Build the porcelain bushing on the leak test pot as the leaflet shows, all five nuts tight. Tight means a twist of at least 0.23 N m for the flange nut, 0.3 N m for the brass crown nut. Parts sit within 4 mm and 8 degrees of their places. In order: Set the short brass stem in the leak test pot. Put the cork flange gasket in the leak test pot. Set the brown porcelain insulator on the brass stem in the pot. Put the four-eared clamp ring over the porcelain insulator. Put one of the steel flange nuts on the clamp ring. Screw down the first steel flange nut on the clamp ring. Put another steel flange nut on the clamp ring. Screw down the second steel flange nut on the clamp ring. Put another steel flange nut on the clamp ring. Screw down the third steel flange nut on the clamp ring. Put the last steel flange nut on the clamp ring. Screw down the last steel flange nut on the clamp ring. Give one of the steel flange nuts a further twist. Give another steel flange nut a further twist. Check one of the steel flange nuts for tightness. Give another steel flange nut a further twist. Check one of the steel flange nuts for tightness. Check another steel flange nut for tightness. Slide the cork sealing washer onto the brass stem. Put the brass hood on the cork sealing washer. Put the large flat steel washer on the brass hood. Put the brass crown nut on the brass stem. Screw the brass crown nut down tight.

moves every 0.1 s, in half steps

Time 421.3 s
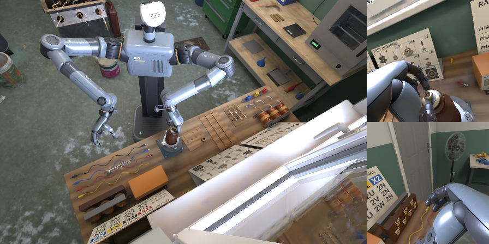C562 R428754347535577447416500445071t517502624i528591625m506591624r487540566e368679431 L519767376486598484420499561013t517473608i526433609m506456575r487460566e578679427

L491502484
L527502458i500503499e509500508
L536500466i500501500
L522498500i500499500
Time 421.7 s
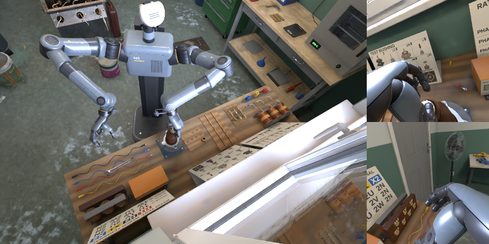C562 R428755348535577447416500445071t517502624i528591625m506591624r487540566e368679432 L520767370486598484421498561011t517473608i526436608m506456575r487460566e578679427

L514500522
L519500525
L530500521t496498499
R508496503 L540502513
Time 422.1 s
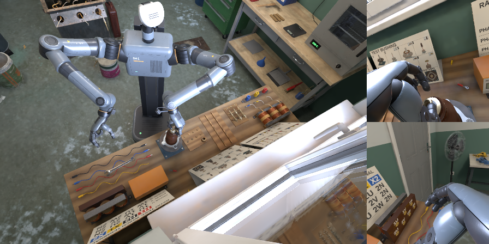C562 R427755347535577447416500445071t517502624i528591625m506591624r487540566e368679432 L522767374486598484421499561014t521476610i526434608m506456575r487460566e581679430

L521502522t494496497
R509500497 L487506540t496495497
L468504529t500498499
R491504499 L473500496t502500500
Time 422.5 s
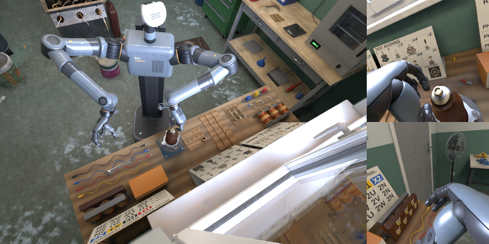C562 R430754347535577447417500445071t517502624i528591625m506591624r487540566e368679431 L523767380486598484421498561011t515472607i526434608m506456575r487460566e581678431

L479498481
R495498504 L481500482
L478500490i500502500
L473502496i500503500
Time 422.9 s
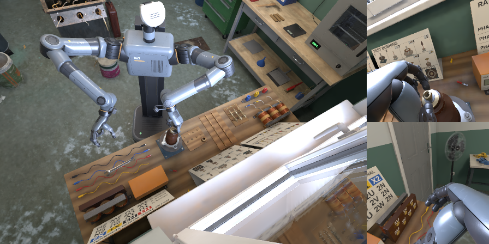C562 R428754348535577447417500445071t517502624i528591625m506591624r487540566e368679432 L519767376486598484420499561012t517473607i526432609m506456575r487460566e578679427

R498502499 L492502480
L523502457i499504499
L534500468e516498516
R506498502 L522500503i500499500
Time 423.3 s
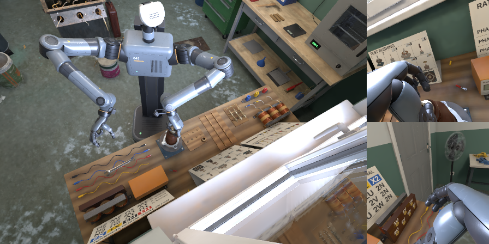C562 R427755347535577447416500445071t517502624i528591625m506591624r487540566e368679432 L520767370486598485421498561011t517473607i526435609m506456575r487460566e578679427

R506498502 L516500523i500499500
L521502526t498499500
L532502520t496499500
R507498500 L541504511
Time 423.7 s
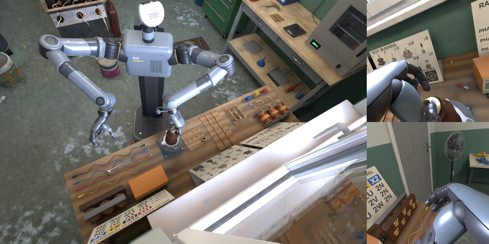C562 R427755348535577447416500445071t517502624i528591625m506591624r487540566e368679432 L522767374486598484421498561014t522476609i526434609m506456575r487460566e581678430

L523506523t494496498
L489506541t496495497
L469504530t499497499
R491502499 L473500496t501500500
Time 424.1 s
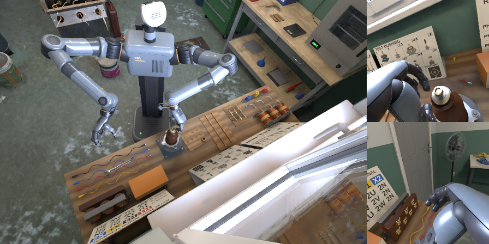C562 R430754347535577447417500445071t517502624i528591625m506591624r487540566e368679431 L523767380486598484421498561010t515472607i526434609m506456575r487460566e581678431

L478498480
R495498504 L479500481t502501500
L476500488
L473502496
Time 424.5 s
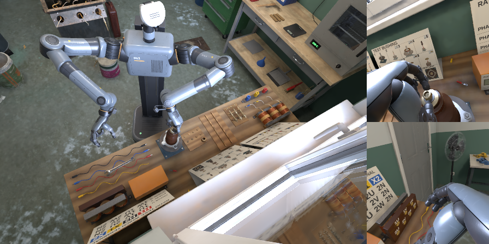C562 R428754348535577447417500445071t517502624i528591625m506591624r487540566e368679432 L518767376486598484420499561012t517473607i526432609m506456575r487460566e577679426

R498502499 L494502481i500503499
L523502457i500504499
L533500467i500502500
R504498501 L522500503i500500501
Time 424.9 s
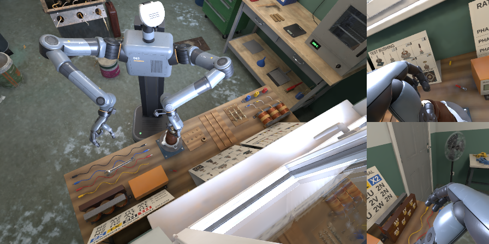C562 R427755348535577447416500445071t517502624i528591625m506591624r487540566e368679432 L520768370486598485421499561011t518473607i526435608m506456575r487460566e578680426

L517500524e510490517
L521500526i500499500e517492521
R502498501 L531502519t495499500
R506498502 L539504510
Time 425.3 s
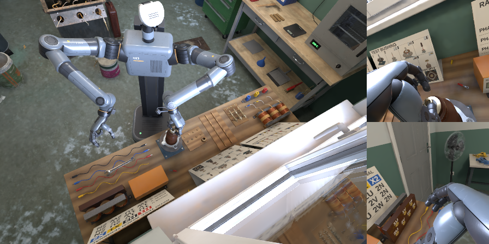C562 R427755347535577447416500445071t517502624i528591625m506591624r487540566e368679432 L522767374486598484421499561014t521476609i526435609m506456575r487460566e581679430

R512498501 L520502521t494496498
L487504540
L468504529t500498499
R491502499 L473500496t502500500
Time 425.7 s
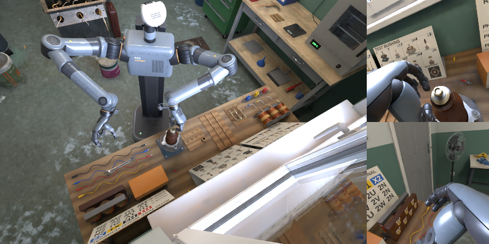C562 R430754347535577447417500445071t517502624i528591625m506591624r487540566e368679431 L523768380486598484421498561011t515472607i526434609m506456575r487460566e581679430

L479498481
R496500502 L481500482
L478500490
R502500501 L473500496i500503499
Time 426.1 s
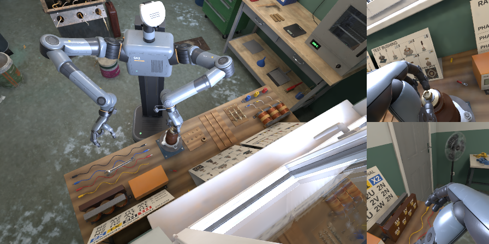C562 R428754348535577447417500445071t517502624i528591625m506591624r487540566e368679431 L519767376486598484420499561012t517473608i526432609m506456575r487460566e578679426

R497500500 L492500497
L522502496
L531500497i500503499
R506498502 L520498499i500501500
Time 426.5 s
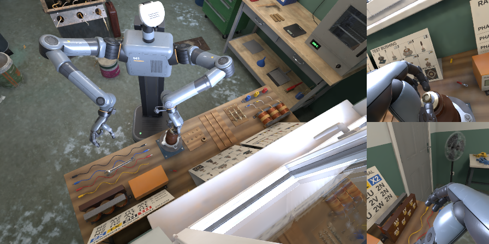C562 R427755348535577447416500445071t517502624i528591625m506591624r487540566e368679432 L520768375486598484421499561011t517473608i526435608m506456575r487460566e579679428

Li500499500
Li500499501
hold
L497500501
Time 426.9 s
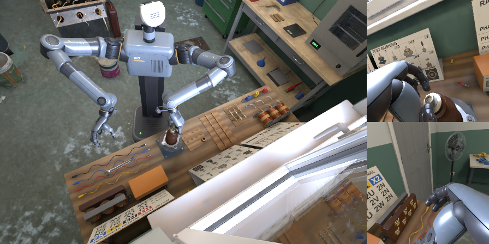C562 R428755347535577447416500445071t517502624i528591625m506591624r487540566e368679431 L521768375486598484421498561011t517473608i526435609m506456575r487460566e580679428

hold
hold
L500500500
hold
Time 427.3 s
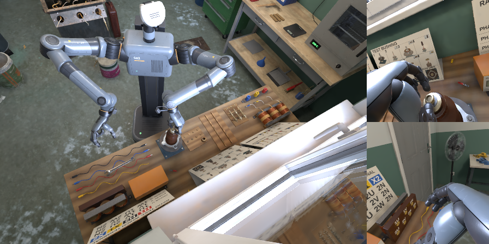C562 R428754348535577447416500445071t517502624i528591625m506591624r487540566e368679431 L521768375486598484421499561011t517473608i526435609m506456575r487460566e580679428

hold
hold
L499500526e503492507
L498502545e505490511
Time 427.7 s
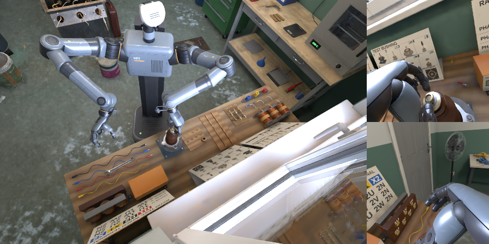C562 R428755347535577447416500445071t517502624i528591625m506591624r487540566e368679431 L521768377486598485421498561011t517473608i526435609m506456575r487460566e580679429

L498500523
L494500491i500502499
L486500478i500503498
L478500480
